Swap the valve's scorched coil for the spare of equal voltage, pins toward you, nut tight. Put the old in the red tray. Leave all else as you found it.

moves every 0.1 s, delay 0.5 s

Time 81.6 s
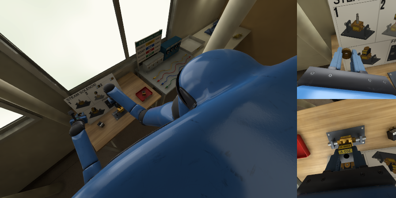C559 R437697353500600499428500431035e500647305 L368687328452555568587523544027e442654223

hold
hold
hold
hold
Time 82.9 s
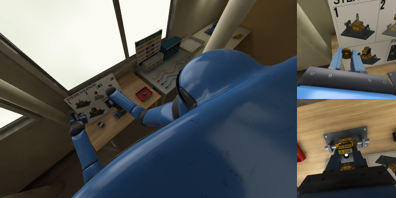C559 R436706353500600499428500431035e500647305 L367687328451555568587523544027e442654223

hold
hold
R501501499500500500517
hold
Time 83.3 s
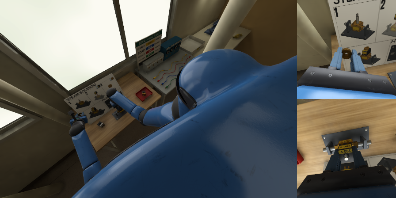C559 R436710353500600500428500431035e500647305 L368687328452555568587523544027e442654223

hold
hold
hold
R500500500
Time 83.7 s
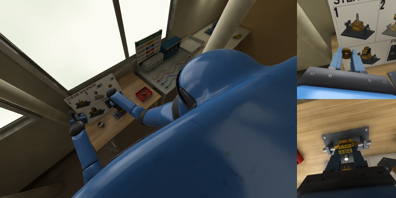C559 R436710353500600500428500431035e500647305 L367687328451555568587523544027e442654223

R500498500 L502499501499501500500
R500490500 L512500504496502499500
R501482501 L523502509492504497500
R505476503502501502500 L533503513488506495500
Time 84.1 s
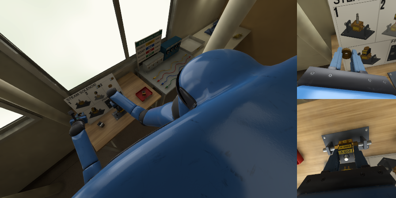C559 R437710353500600500428500431048e500647305 L367687328451555568587523544027e442654223

R511475506505503505500 L539503515485508494500
R521479512511505510500 L541502516484508494500
R531485518516508514500 L542503516484508493500
R539489522519510516500 L542503516484508493500
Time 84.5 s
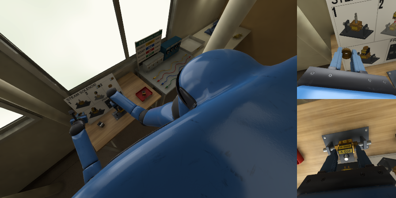C559 R437709353500600500428500431052e500647305 L370687328453557567588523542027e443654223

R542490524520511518500 L542504516484508494500
R544491525521512519500 L542504515484508494500
R544492525522512519500 L541504515484508493500
R542493524521511518500 L541504515484508493500
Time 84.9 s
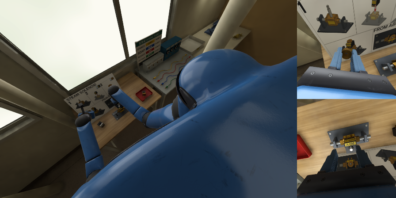C559 R441699356492599509425500434052e508651301 L385689335464574557593523528027e442653230

R539493521520510516500 L541504514484508493500
R530494516516508512500 L541504514484508493500
R520497510510505508500 L540504515484508494500
R511499505505503505500 L536506514486507495500
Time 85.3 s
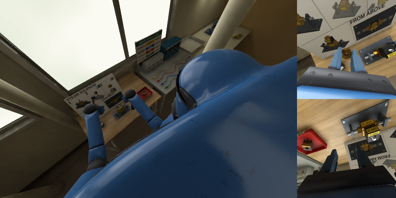C559 R459694366471587539415496447052e528656285 L404691342478589541598519511027e442648242

L531508511488506495500
L522510507492504496500
L512511504496502498500
L505512500498501499500
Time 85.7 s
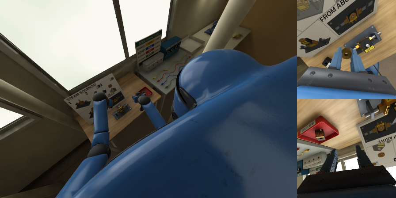C559 R475691375461565565410489457052e539656269 L422693348491598520599510495027e443639259

L501510499
L500506500
L499505500
hold
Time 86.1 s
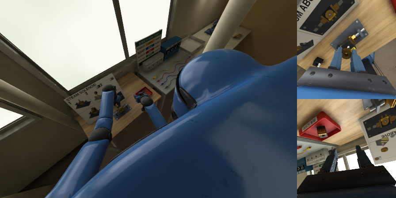C559 R477691376460560569410487459052e540655266 L435697353499600502599501485027e446626273

hold
hold
hold
hold
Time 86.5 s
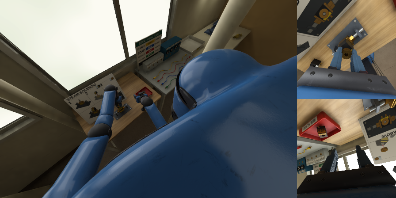C559 R477691376460560569410487459052e540655266 L437700354500600500599500484027e446623277

R498501502
L500504499
hold
R501499500
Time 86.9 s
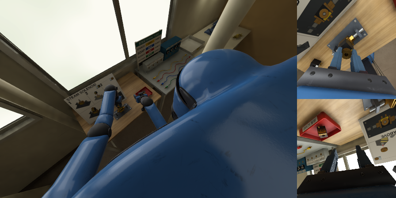C559 R477691376460560569410487459052e540655266 L436700354500600500599500484027e446623277

hold
L501500499500504500500
L501501499500523500500
L501501499500543500500
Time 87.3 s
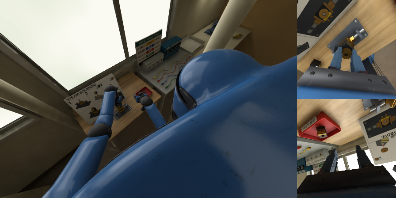C559 R477691376460560569410487459052e540655266 L437702353500600500599500484027e446623276

L500501499500552500500
L500501499499554500500
L500501500499554500500
L500501500500554500500
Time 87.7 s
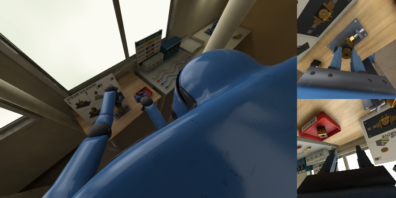C559 R477691376460560569410487459052e540655266 L437702353499600500598501482027e446623276

L500500500500554500500
L500500500499554500500
L500500500500554500500
L500500501500554500500
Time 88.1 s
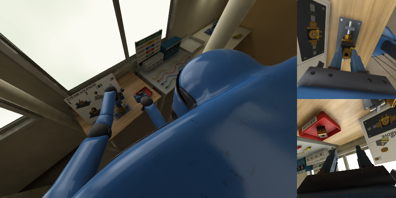C559 R477691377460560569410487459052e540655266 L437702353500600500562500421027e446623276

L500500501500554500500
L500500501500554500500
L500500501500554500500
L500500502500554500500
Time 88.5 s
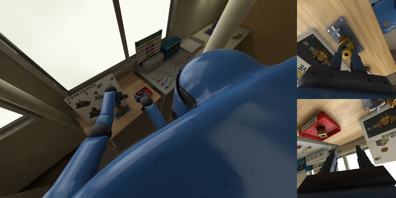C559 R477691377460560569410487459052e540655266 L437702353500600500485500401027e446623276

L500500502500554500500
L501500502500554500500
L501500502500553500500
L501500502500554500500
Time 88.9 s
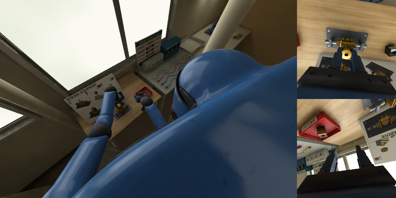C559 R477691377460560569410487459052e540655267 L437702353500600500417500444027e446623277

L501500502500554500500
L502500502500554500500
L502500501500554500500
L502500501500554500500
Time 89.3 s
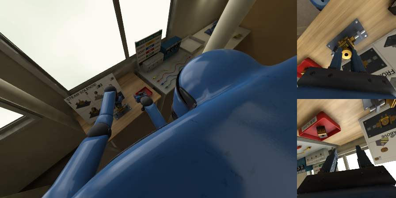C559 R477691377460560569410487459052e540655267 L436702353500600500402500522027e446623277

L502500501500554500500
L502500501500554500500
L502500501500554500500
L502500500500554500500
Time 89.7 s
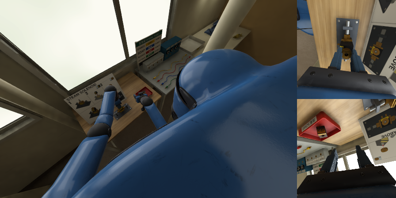C559 R477691377460560569410487459052e540655267 L436702353500600500449500586027e446622277

L502500500500554500500
L502500500500551500500
L502500500500531500500
L502500500500511500500
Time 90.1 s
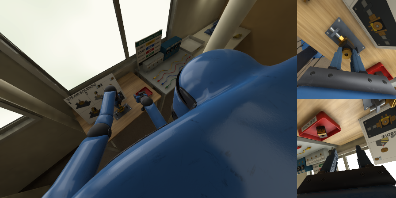C559 R477691377460560569410487459052e540655266 L436702353500600500527500596027e446623277

hold
hold
L502500499500500500514
L501500499500500500510
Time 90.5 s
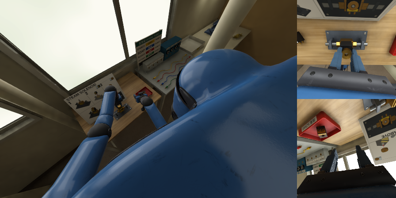C559 R477691376460560569410487459052e540655266 L436702353500600500588500547027e446623276

hold
L501500499500499500500
L501500500
hold
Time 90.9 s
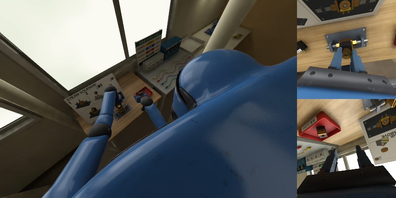C559 R477691377460560569410487459052e540655266 L436702353500600500592500538027e446623277

L500500500500496500500
L500500500500477500500
L500499500500457500500
L500499500500448500500
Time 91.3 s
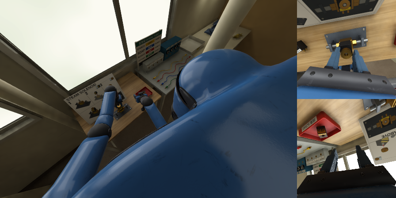C559 R477691376460560569410487459052e540655266 L437702353500600500592500538037e446623276

L500499500500447500500
L500500500500447500500
L500500500500446500500
L500500500500446500500
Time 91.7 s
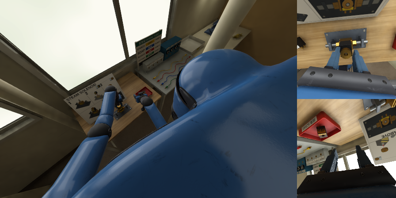C559 R477691376460560569410487459052e540655266 L437702353500600500586500552037e446623276

L500500500500447500500
L500499499500447500500
L500499499500446500500
L500500499500446500500
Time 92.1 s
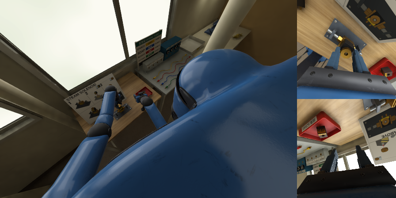C559 R477691377460560569410487459052e540655266 L437702353500600500523500597037e446622277

L500500500500447500500
L500500500500447500500
L500500500500446500500
L500500500500446500500
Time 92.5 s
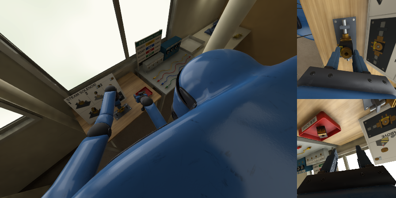C559 R477691376460560569410487459052e540655266 L437702353500600500445500584037e446622277

L500499500501447500500
L500499500501447500500
L500500499500447500500
L500500499500446500500
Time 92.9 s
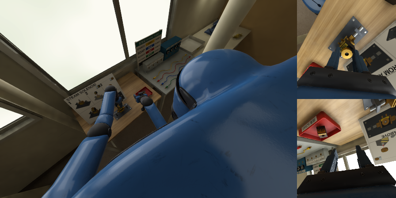C559 R477691377460560569410487459052e540655266 L437702353500600500402500518037e446622277

L500500500500446500500
L500500500500447500500
L500499500500447500500
L500500500500446500500
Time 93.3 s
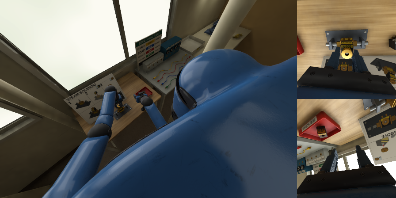C559 R477691376460560569410487459052e540655266 L437702353500600500420500441037e446623276

L500500500501446500500
L500500500501446500500
L500500499500450500500
L500499500500469500500
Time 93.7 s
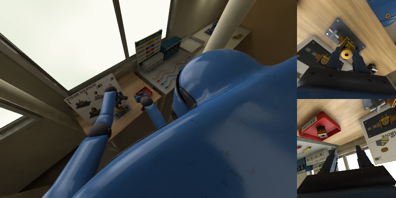C559 R477691376460560569410487459052e540655266 L437702353500600500488500401037e446623277

hold
hold
hold
L500500499500500500463
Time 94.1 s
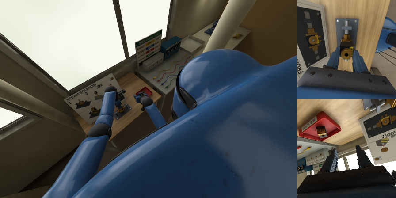C559 R477691376460560569410487459052e540655266 L437702353500600500564500423037e446623276

hold
hold
hold
hold
hold
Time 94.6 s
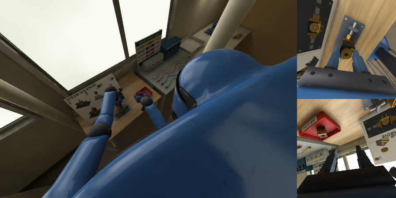C559 R477691376460560569410487459052e540655266 L437702353500600500582500443037e446623276

L500500500500512500500
L500500500500534500500
L500500500500549500500
L500500500500553500500
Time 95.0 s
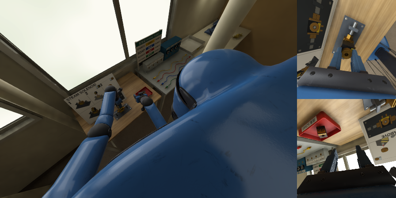C559 R477691376460560569410487459052e540655266 L436702353500600500583500444028e446623276

L500500500500553500500
L500500500500554500500
L500500500500554500500
L500500500500553500500
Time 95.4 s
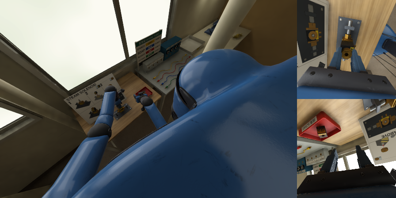C559 R477691377460560569410487459052e540655266 L436702353500600500559500420028e446623276

L500500500499553500500
L500500500500554500500
L500500500500554500500
L500500500500554501500
